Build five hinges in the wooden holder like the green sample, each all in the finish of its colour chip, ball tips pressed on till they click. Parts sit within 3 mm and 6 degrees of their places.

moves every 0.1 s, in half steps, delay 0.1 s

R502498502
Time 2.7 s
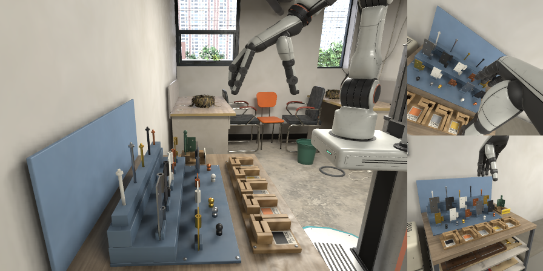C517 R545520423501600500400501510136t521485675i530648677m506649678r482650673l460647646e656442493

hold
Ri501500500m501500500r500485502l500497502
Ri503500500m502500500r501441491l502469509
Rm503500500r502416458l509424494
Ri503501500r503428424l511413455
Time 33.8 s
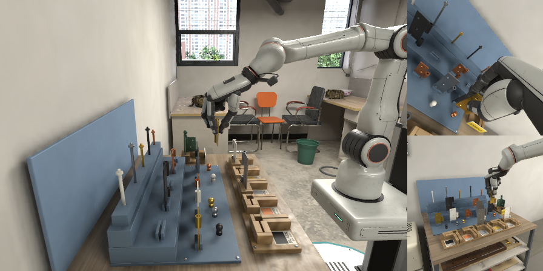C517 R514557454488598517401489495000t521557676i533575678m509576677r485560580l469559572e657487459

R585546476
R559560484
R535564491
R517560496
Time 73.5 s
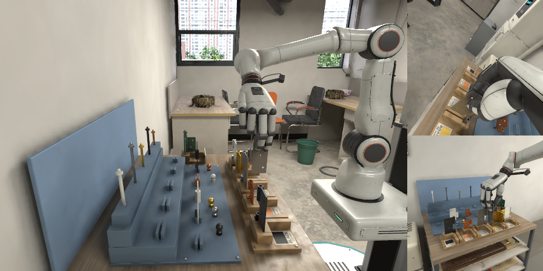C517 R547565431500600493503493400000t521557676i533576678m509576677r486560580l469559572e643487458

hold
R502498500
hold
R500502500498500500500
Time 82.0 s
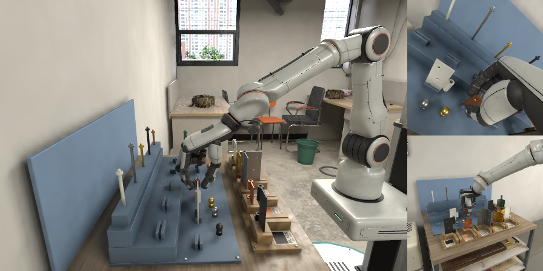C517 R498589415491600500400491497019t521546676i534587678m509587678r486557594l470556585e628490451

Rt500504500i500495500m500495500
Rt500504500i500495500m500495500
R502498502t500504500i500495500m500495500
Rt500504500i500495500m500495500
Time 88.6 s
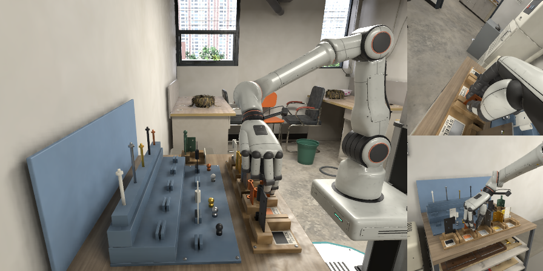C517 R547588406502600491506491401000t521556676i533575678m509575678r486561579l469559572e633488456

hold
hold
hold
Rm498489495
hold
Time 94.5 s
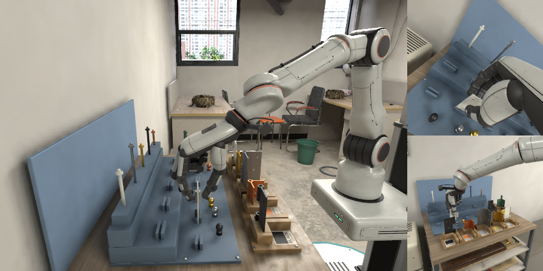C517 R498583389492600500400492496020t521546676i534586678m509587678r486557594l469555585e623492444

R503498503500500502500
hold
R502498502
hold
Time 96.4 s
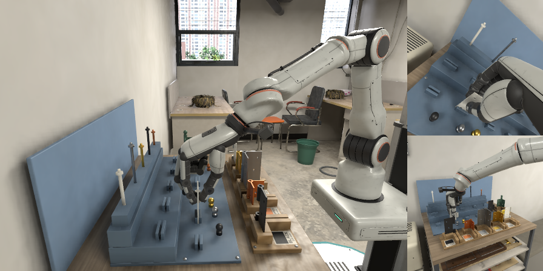C517 R498584389491600500400491496002t521554677i534577678m509577678r486557594l469555585e623492444

Rt500504499i499498499m500499500
Rt501513495i498494497m500496497r500500497l501501497
Rt502521491i497491495m499493495r500500496l501501496
R502496502t503522491i497489495m499491494r500500496
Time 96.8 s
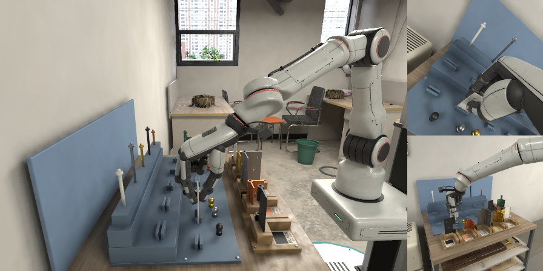C517 R498585389491600500400491497000t521556676i534575678m509576677r486557592l470556583e623492444

R502492502i497489496m499490495r500500496l501501496
R502484502r500500496
R503464503500496500500r500501496l501501497
R507444508500490500500r500501496l500501497
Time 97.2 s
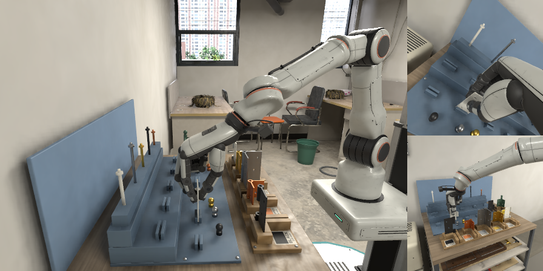C517 R498583389491600500400491496000t521557676i533575678m509576677r486557587l470557578e623492444

R516432528500480500500
R525436553500470500500r500501496l500501497
R533452566500468500500
R536470571498468500500r499501497l500501497
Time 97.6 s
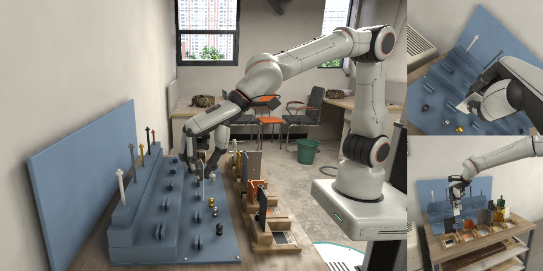C517 R502570396491600498403491479000t521557676i533575678m509576677r486558583l470558575e631489450

R539480576498470498500
R539482576500470498500r499502498
R539482574500470498500
R540482578500470498500
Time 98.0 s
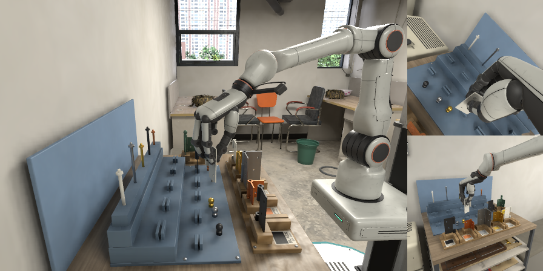C517 R510566411491600496410491457000t521557676i533575678m509576677r486560580l469559573e641487456

R541482583498468498500
R544480587498464498500
R544478587500464498500
R546478590501464496500
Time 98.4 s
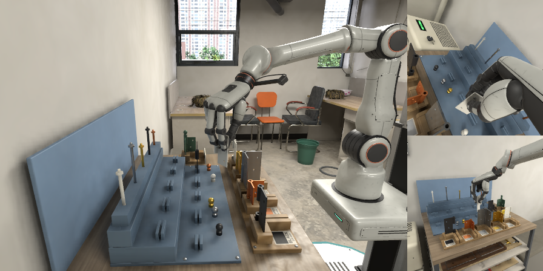C517 R519561429491599493424489436000t521557676i533575678m509576677r485560580l469559573e648487458

R548480590501462494500
R548480592501462494500
R548480592501462494500
R546480590501462494500
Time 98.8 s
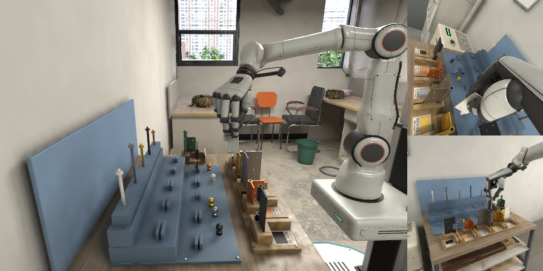C517 R529556448493599492444489418000t521557675i533575678m509576677r485560580l469559573e648487458

R546480592501462494500
R546486592501462494500
R546494592501462494500
R543518585502462492500
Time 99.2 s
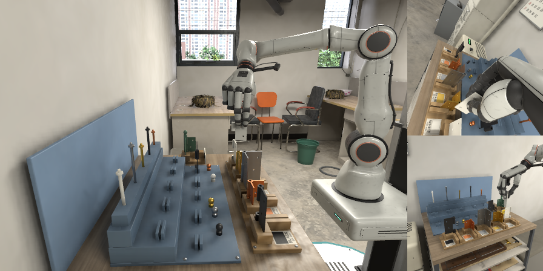C517 R538553467494599490470489405000t521557675i533575678m509576677r485560580l469559573e641487461

R537546574502462492500
R526566551502466492500
R514572528501470494500
R508566510501478494500t502520493r500501499
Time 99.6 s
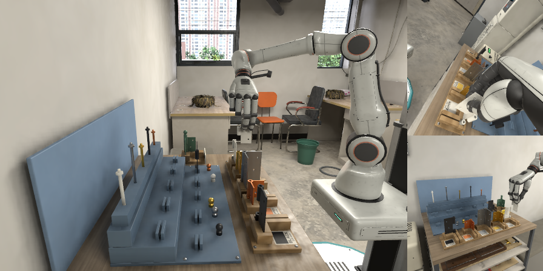C517 R545563480498599490495489401000t521557675i533575678m509576677r485560580l469559573e632489467

R503556503501488496500
R502534500
hold
hold
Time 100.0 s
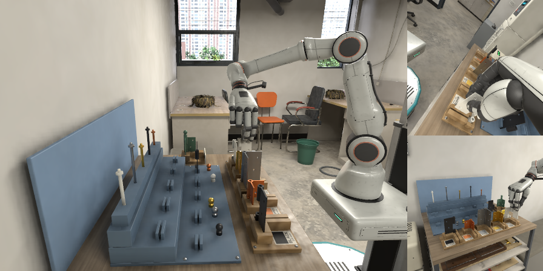C517 R546573481500599489503489401000t521557676i533575678m509576677r486561580l469559572e627490470

R502498500
hold
hold
R502500498
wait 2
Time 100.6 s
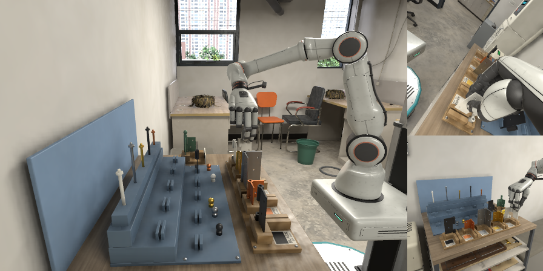C517 R546573481500599490503490401000t521557676i533575678m509576677r486561580l469559572e627490470

hold
R500502500
R500506500500500502500
R500510498499502504500
R502510498501502504500
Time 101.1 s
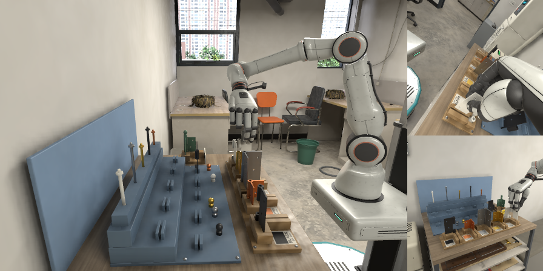C517 R546574481500599490503490401000t521557676i533575678m509576677r486561580l469559572e627491470

R502508500501502504500
R502508500
R502508500
R500508500
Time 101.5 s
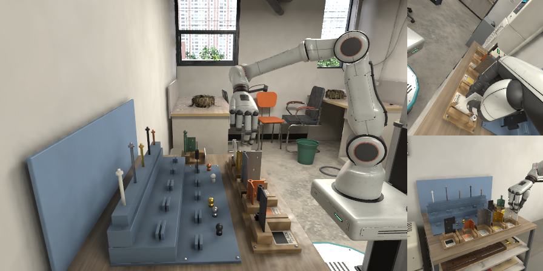C517 R546576481498599490502490401000t521557676i533575678m509576677r486561580l469559572e628490470

R500508500
R502510500
R502510498
R502510498
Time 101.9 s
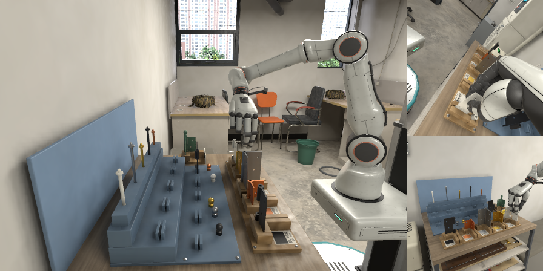C517 R545579481498599490502490401000t521557676i533575678m509576677r486561580l469559572e627490470

R502510500
R502510500
R500508500
R500508500
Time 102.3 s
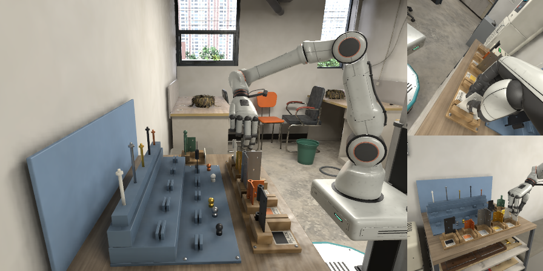C517 R546581481498599490502490401000t521557676i533575678m509576677r486561580l469559572e627491471

R502508500
R502508498
R502508498
hold
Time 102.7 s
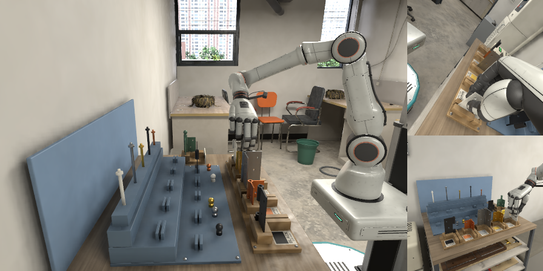C517 R545583481497599490501490401000t521557676i533575678m509576677r486561580l469559572e626491471

R500498500
hold
hold
hold
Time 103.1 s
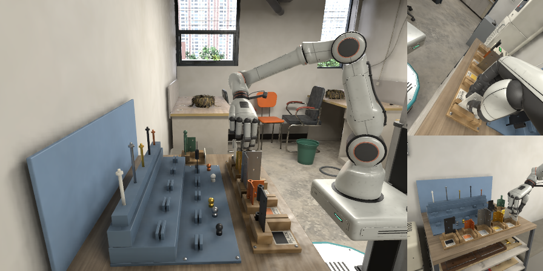C517 R545583481497599490502490401000t521557676i533575678m509576677r486561580l469559572e626491471

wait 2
Rt501519493
R502500500499500504500
R502500500498500508500
R500500500500500508500
R498500500
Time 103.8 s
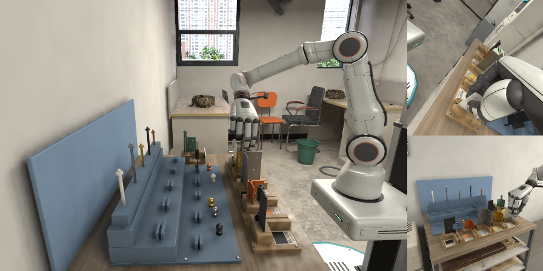C517 R545583481494599489502489401000t521557676i533575678m509576677r486561580l469559572e627490471

R494500499500500502500
R492500500500500502500
R492500500
R490500500
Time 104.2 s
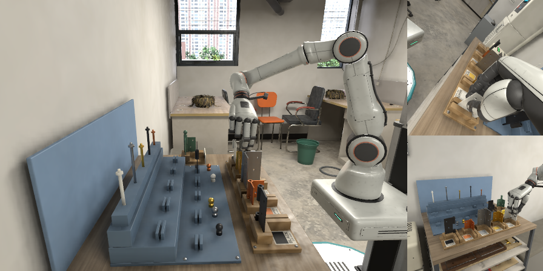C517 R544583481493599490502490401000t521557676i533575678m509576677r486561580l469559572e627490471

R490500500
R492500500
R492500498
R492500498
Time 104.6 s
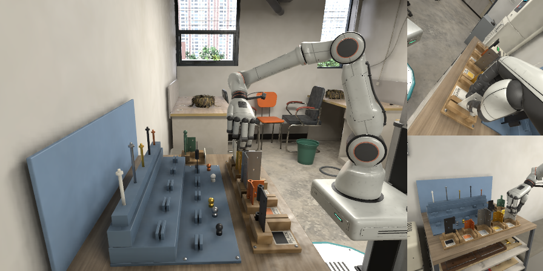C517 R542583481493599490502490401000t521557676i533575678m509576677r486561580l469559572e626491471

hold
hold
R500500500t500515495i499491497m499492496
R502500500t500506498i499497499m500497499
Rt500499500i500501500m500501500
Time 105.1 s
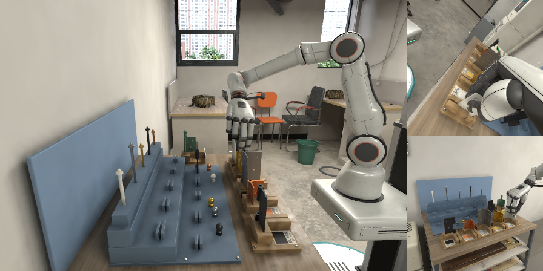C517 R541583481493599490502490401000t521557676i534575678m509576677r486561580l469559572e625491471

Rt500499500
Rt500498500i500502500m500502500
R500496500t500498500i500502500m500502500
R500472500t500495500i500507500m500505500r500499501l500499501
R502444498t500492500i500509500m500508500r500498506l501497504
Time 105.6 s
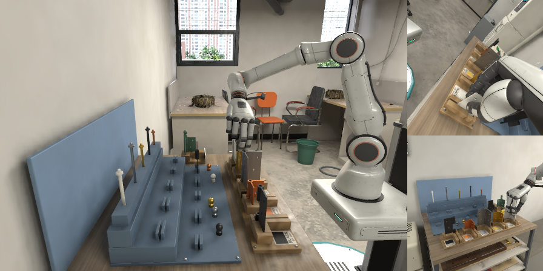C517 R541583481492599490502490401003t521554676i533578678m509579678r486561580l469559572e625491471

R500428498500508500500t500494500r500498505l501497508
R497430497500518500500r500498509l501497507
R485448493498528498500r500500506l500499503
R472470488498534498500r500500505l501500502
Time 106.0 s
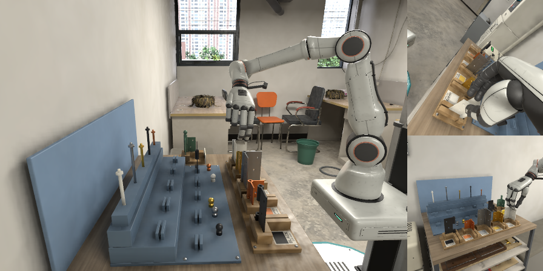C517 R540570481492599490496490401018t521547676i533586678m509586678r486558586l469556579e630490469

R462488486498538498500r500500503l501500502
R461496483498540500500r500500503
R459498483498538502500r500499502l500500503
R459498483500538502500r500499502
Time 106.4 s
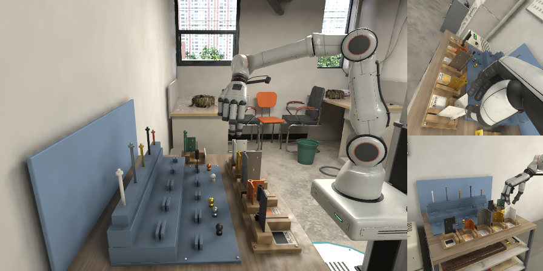C517 R533566478492599491469489406019t521547676i533587678m509587678r486558592l470555582e632489467

R459498483500538502500l500500502
R459498483500538502500
R459498483499540504500
R461500483499540504500
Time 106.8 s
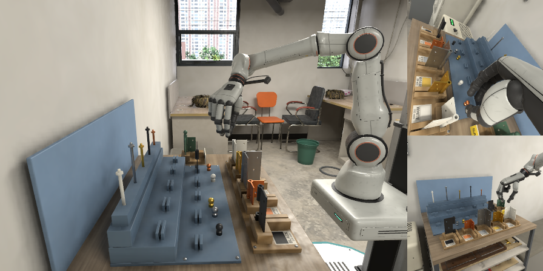C517 R524565474492599493443490418019t521547676i533587678m509587678r486557594l469555584e635488464

R459498483500538502500
R458498485502538502500
R459498483502538502500
R459498483500540502500
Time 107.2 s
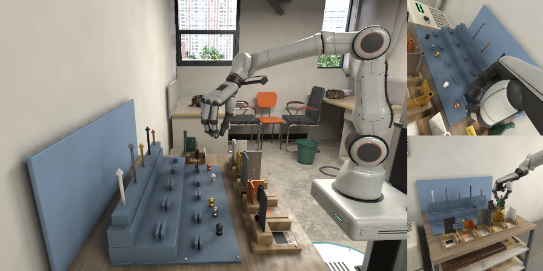C517 R514565471492600495422490438019t521547676i533587678m509587678r486557594l469555584e637488462

R457498482500540502500
R459498483500538502500
R459500483502538502500
R458502485502538502500
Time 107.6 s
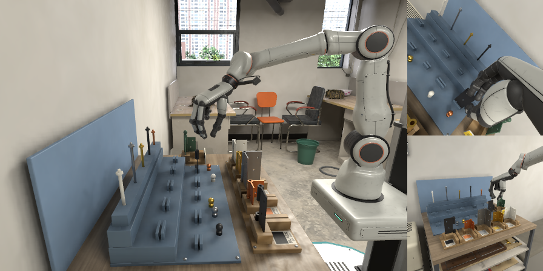C517 R505565467492600497408491463019t521547676i533587678m509587678r486557594l469555584e638488461

R461508483500538502500
R468520487500536502500
R481544492502526502500
R495564497502514502500
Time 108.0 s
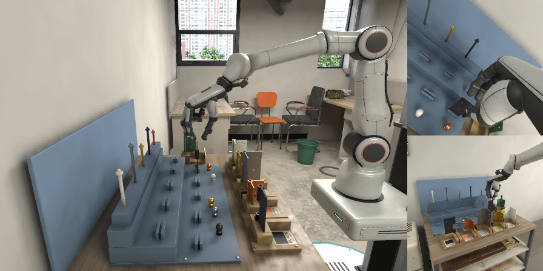C517 R497567465492600499401492490019t521547676i533587678m509587678r486557594l469555584e635488460

R500566498
R502554498
R502528500
hold
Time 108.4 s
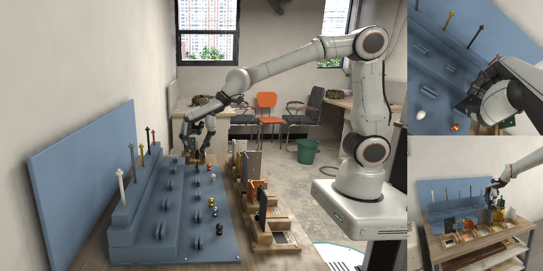C517 R496580464492600499400492497019t521547676i533587678m509587678r486557594l469555584e632488460

hold
hold
R502500500
Rt500501501i500497500m500498501
Rt500503501i500495500m500496501
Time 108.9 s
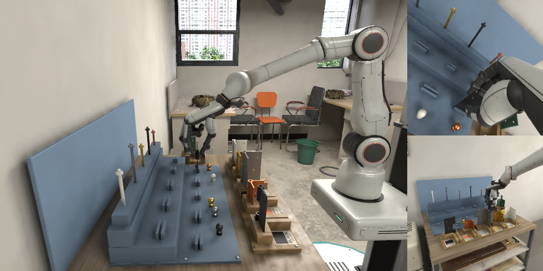C517 R496581464492600500400492497019t521547676i533587678m509587678r486557594l469555584e632488460

Rt500504500i500495500m500495500
Rt500506500i500494500m500494500
R502496498t500506500i500494500m500494500
Ri500494500m500494500
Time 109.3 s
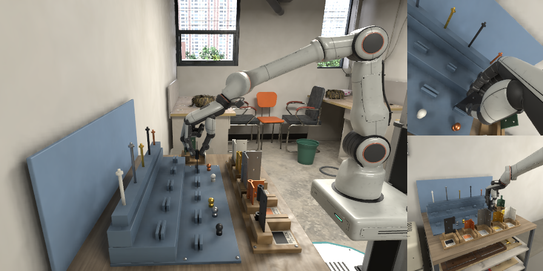C517 R496582464492600500400492497010t521551677i534581678m509581678r486557594l469555584e632488460

R500498500t500505500i500494500m500494500
Rt500505500
Rt501509497i499496498m500496498r500500499l501500499
Rt502518493i498492496m499493495r500500496l501501496
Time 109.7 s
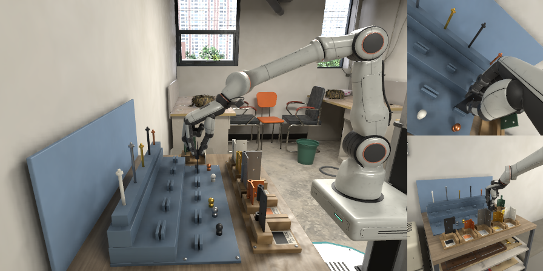C517 R496581464491600500400491497000t521554678i534575679m509576679r486557594l469555584e632488460

Rt503525489i497489494m499489493
R502498500t503523491i497489495r500500496l501501496
R502496500t503523491i497488495r500500496l501501496
R502492500i497488496r500500496
